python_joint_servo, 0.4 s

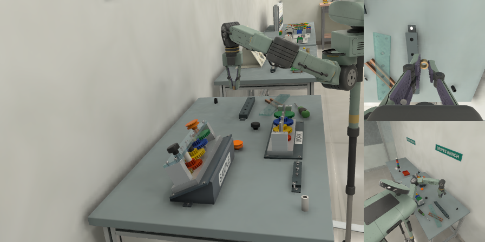R joints -41 114 74 106 63 97 36, 646 -139 146, 1 0 -100, 96 -28 1, 16. Torso joints 604. Base. Camera 793 1551 568, 6 -95 -32, -99 -3 -11
arm.servo_j([-0.707, 1.992, 1.291, 1.843, 1.095, 1.700, 0.626])
arm.gripper.move(0.016)
torso.move(0.604)
base.move(0.000, 0.000, 0.000)

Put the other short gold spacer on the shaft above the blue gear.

arm.servo_j([-1.004, 1.934, 1.160, 2.044, 1.056, 1.745, 0.693])
arm.gripper.move(0.009)
